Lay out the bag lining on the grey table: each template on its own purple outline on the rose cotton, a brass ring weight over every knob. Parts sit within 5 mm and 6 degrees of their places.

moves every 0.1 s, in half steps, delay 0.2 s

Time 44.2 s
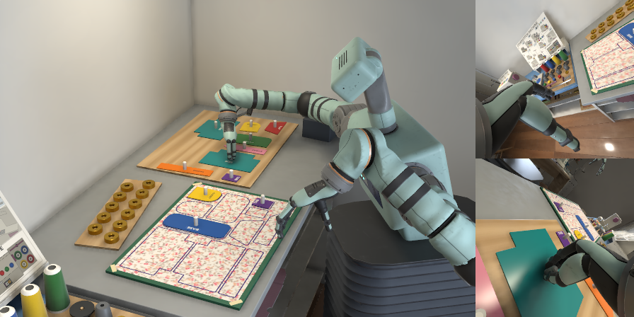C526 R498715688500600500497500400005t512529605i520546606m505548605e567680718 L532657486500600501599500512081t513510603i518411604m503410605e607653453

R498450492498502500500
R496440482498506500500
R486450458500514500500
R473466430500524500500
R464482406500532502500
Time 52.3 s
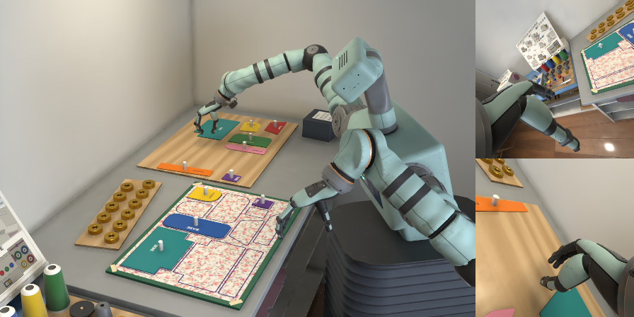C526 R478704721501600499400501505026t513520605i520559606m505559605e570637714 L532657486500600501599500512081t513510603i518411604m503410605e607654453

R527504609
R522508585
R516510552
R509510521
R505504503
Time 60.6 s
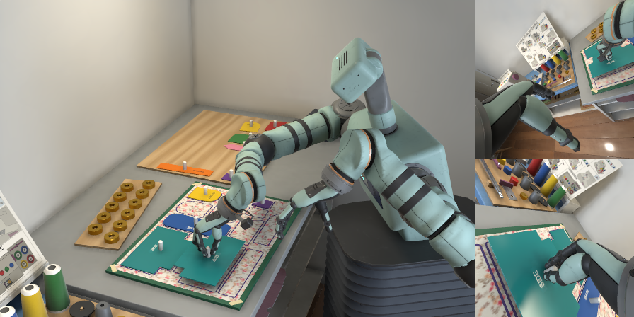C526 R482710541500600501400500506004t513530605i521546606m505548606e518674614 L532657486500600501599500512081t513510603i518411604m503410605e607653453

hold
hold
hold
hold
R501496504t500506498
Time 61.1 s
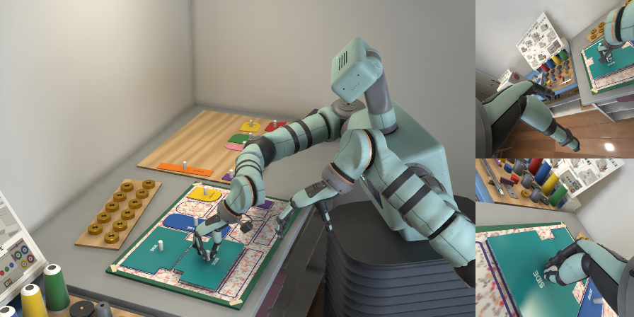C526 R482712541500600500400500506004t513530605i521546606m505548606e518676614 L532657486500600501599500512081t513510603i518411604m503410605e607653453

R502496508
hold
hold
hold
R502502501500504500500
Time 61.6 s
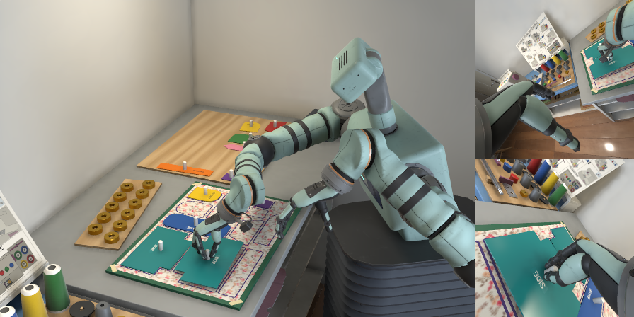C526 R482712542500600500400500506004t512530605i521545606m505548606e517676615 L532657486500600501599500512081t513510603i518411604m503410605e607653453

R505508503500508500500
R505508503500506500500
R502506501500504500500
hold
R503498503
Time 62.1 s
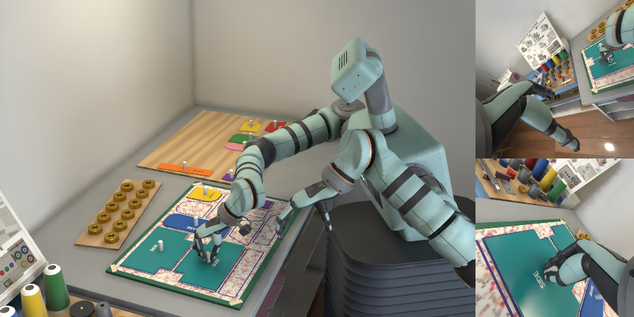C526 R482714542500600500400500510004t512530605i521545606m505548606e518677614 L532657486500600501599500512081t513510603i518411604m503410605e607653453

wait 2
Rt501504499i499497499
R502500501t500501500i500499500m500499500
Rt500499500i500501500m500501500
Rt500499500i500502500m500502500
Rt500498500i500505501m500502500
R503496503t500498500i500505501m500503500
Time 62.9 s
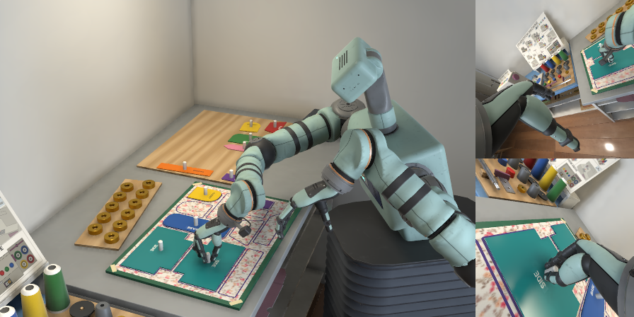C526 R482714542500600500401500510006t512529605i521545606m505549606e518677614 L532657486500600501599500512081t513510603i518411604m503410605e607653453

R503484503t501495500i501509499m500505500
R503468503t501491499i500513499m500510499
R502454510498496500500t501493499m500507499
R499452523500492500500m500504500
R493462551500484500500i500502499
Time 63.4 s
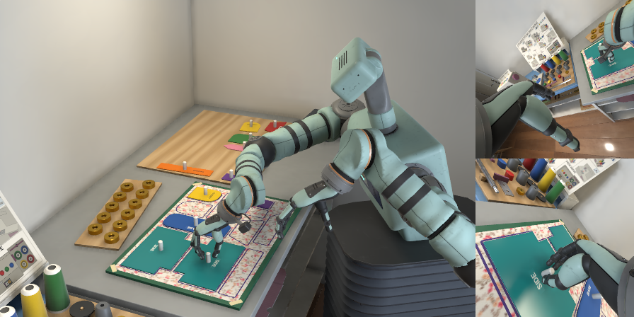C526 R482710542500600500400500510021t512522605i520555606m505557605e518676614 L532657486500600501599500512081t513510603i518411604m503410605e607653453

R490476582500472500500
R489488611500460500500
R486494633500452500500
R484496641500450500500
R484498641502450500500
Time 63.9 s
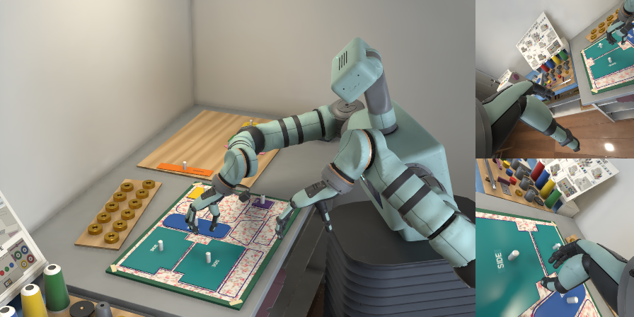C526 R478704562500600499401500484027t513519604i520559605m505559606e512676635 L532657486500600501599500512081t513510603i518411604m503410605e607653453

R485498639502450500500
R484498641500450498500
R482498642500448498500
R484498641500448500500e558512589
R484498641500450500500e553508568
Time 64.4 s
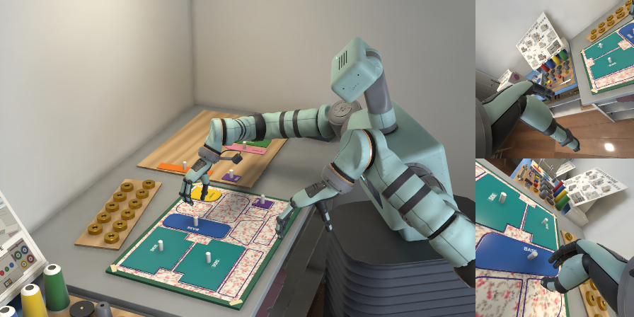C526 R472704600500600499420500440027t513519604i520559605m505559606e519683675 L532657486500600501599500512081t513510603i518411604m503410605e607654453

R484498641502450500500e543500552
R483496639502450500500e529494534
R483500639502450500500
R483500637502450500500
R484498633502450500500
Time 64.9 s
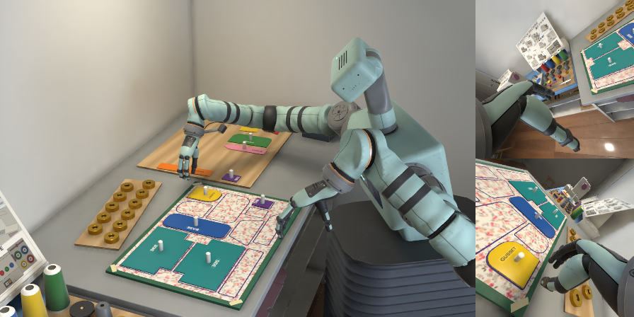C526 R465704638500600499456500410027t513519604i520559605m505559606e532683695 L532657486500600501599500512081t513510603i518411604m503410605e607654453

R487502614502456500500
R492508590502466501500
R497510556502478501500
R498506527504488499500
R500502510
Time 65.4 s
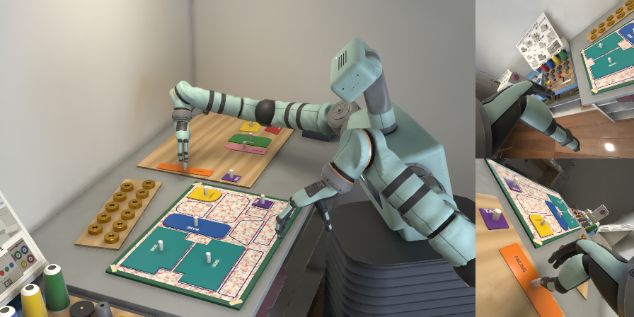C526 R460705668500600498493498400027t513519604i520559605m505559606e530678694 L532657486500600501599500512081t513510603i518411604m503410605e607654453

R502500501502500500500
hold
hold
hold
hold
R503498497
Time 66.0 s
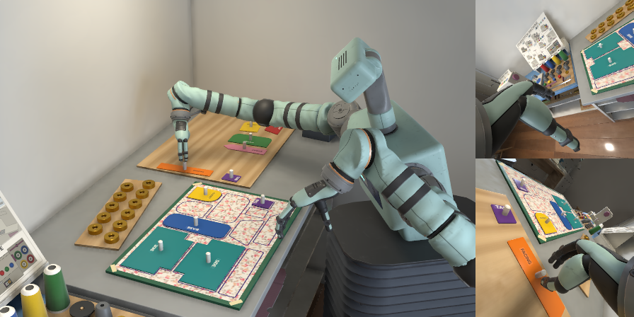C526 R459706671500600500496500400027t513519604i520559605m505559606e528677692 L532657486500600501599500512081t513510603i518411604m503410605e607654453

R503498495
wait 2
R502496500
hold
R502506501t500505500i500496500m500494499
R504522501
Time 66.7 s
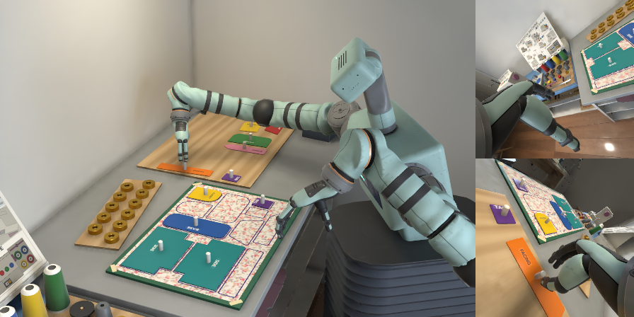C526 R459706670500600500496500400027t513519604i520559605m505559606e528677692 L532657486500600501599500512081t513510603i518411604m503410605e607654453

R504532501i500496500m500495500
R502532501t500503500i500496500m500496500
R502524500t500503500i500496500m500496500
Ri500496500m500495500
Rt500503500i500496500m500496500
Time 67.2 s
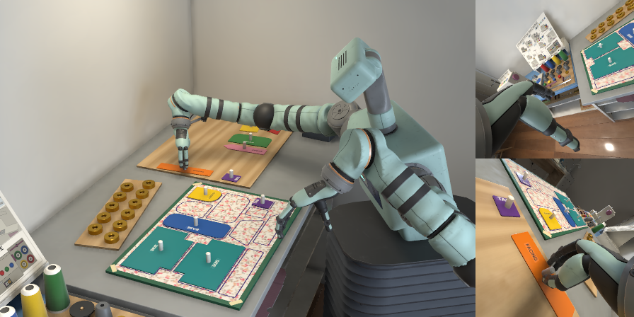C526 R459714670500600500496500400016t513525604i520554605m505552605e529680692 L532657486500600501599500512081t513510603i518411604m503410605e607654453

Rt500503500i500496500m500495500
Rt500504500i500495500m500495500
Rt500504500i500495500m500495500
Rt500499500i500495500m500501500
Rt500503499i499499499m500498499
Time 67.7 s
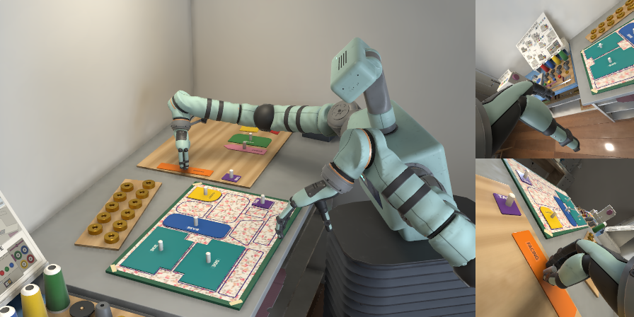C526 R459714670500600500496500400006t513528604i521548605m505546606e529681692 L532657486500600501599500512081t513510603i518411604m503410605e607654453

R502498501t500505498m500498498
R502490501t500506499m500497499
R502474500i499498500
R505458495
R506444490502504501500
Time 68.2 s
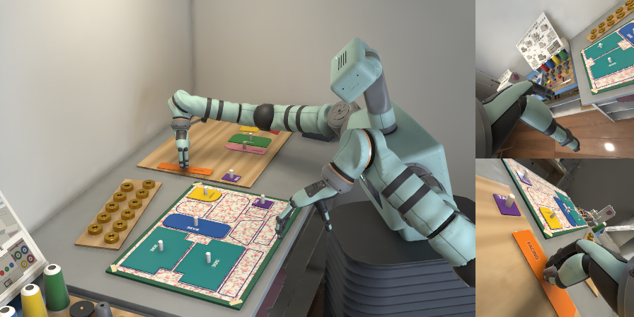C526 R459713670500600500496500400005t513528604i520548605m505546605e529681692 L532657486500600501599500512081t513510603i518411604m503410605e607654453

R510446471500512500500
R519460440500520500500
R527476412500528500500
R530488390498538500500
R534496379498542500500
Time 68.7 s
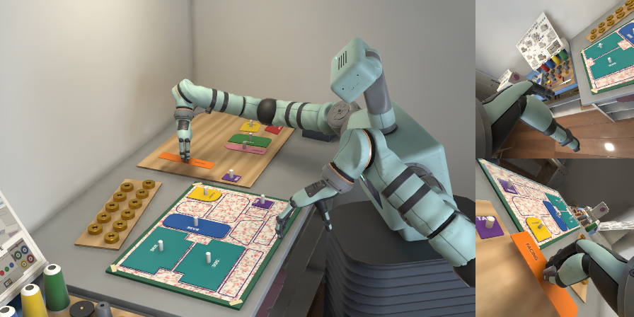C526 R462702661500600501485501401005t513528605i520547606m505546606e531677695 L532657486500600501599500512081t513510603i518411604m503410605e607654453

R536498374498542500500e501520496
R536498371498544500500e486516483
R536498371498544500500e473508471
R536496371496542501500e461502458
R536496371496542501500e450498442
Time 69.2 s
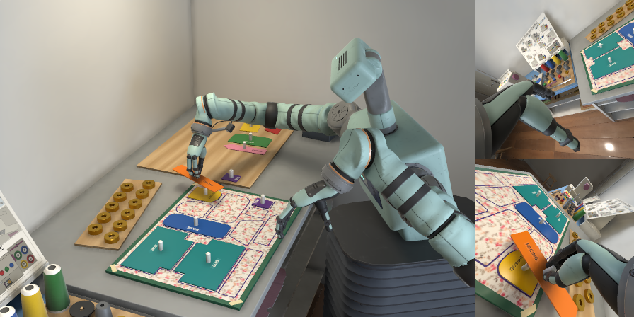C526 R473701628500600502448502415005t513528605i520547606m505546606e533681697 L532657486500600501599500512081t513510603i518411604m503410605e607654453

R536496373498544500500e442494425
R536496373498544500500e436490408
R536496373498544500500e438484393
R536496373498544500500e443478378
R535494375498544500500e453470367
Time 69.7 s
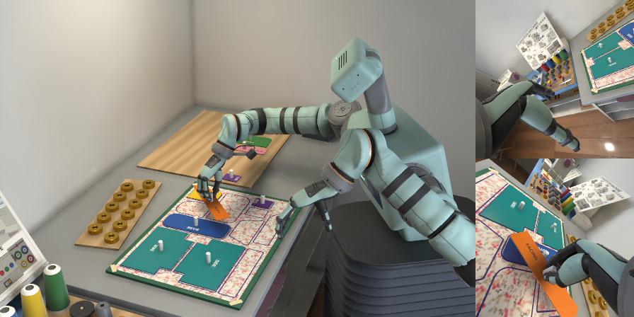C526 R485702590500600501416501446005t513528605i520547606m505546606e517678673 L532657486500600501599500512081t513510603i518411604m503410605e607654453

R536496374498544500500e464464356
R536496374498544500500e480460351
R537496376498544500500
R534500381498542500500
R533506386498540500500
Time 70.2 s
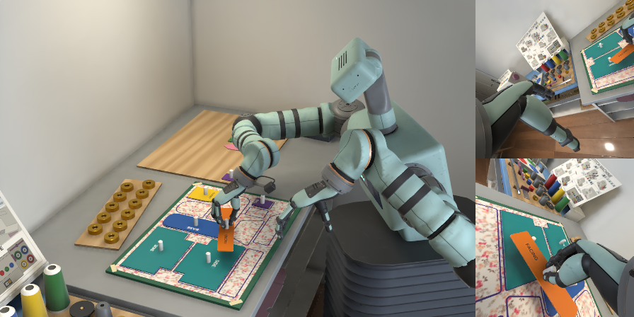C526 R495702555500600501401501485005t513528605i520547606m505546606e511667633 L532657485500600501599500512081t513510603i518411604m503410605e607654453

R530518407498534500500
R520534436498524500500
R510540465496514499500
R506534488
R502522500
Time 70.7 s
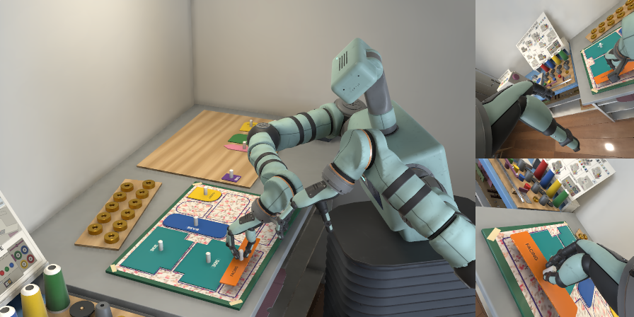C526 R502707534500600502401500511005t513528605i520547606m505546606e520663607 L532657485500600501599500512081t513510603i518411604m503410605e607653453

hold
R503498503500500500500
hold
hold
hold
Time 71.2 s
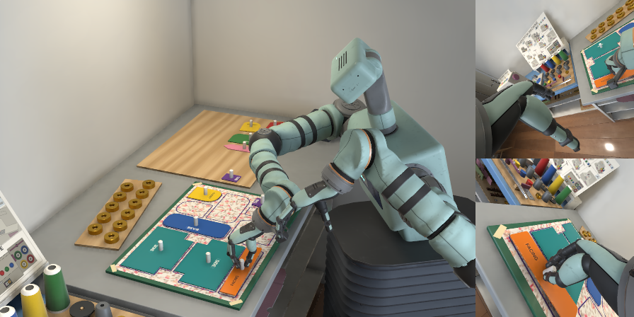C526 R503712533500600500401500512005t513528605i520547606m505546606e521666605 L532657486500600501599500512081t513510603i518411604m503410605e607654453

hold
R503496505
hold
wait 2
R500502502500502500500
R500506502499504502500
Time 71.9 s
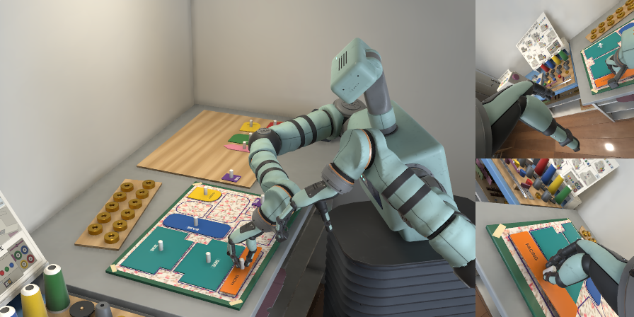C526 R503712533500600500401500512005t513528605i520547606m505546606e521666605 L532657486500600501599500512081t513510603i518411604m503410605e607654453

R502508501
R502506501500502500500
hold
hold
Re502514500
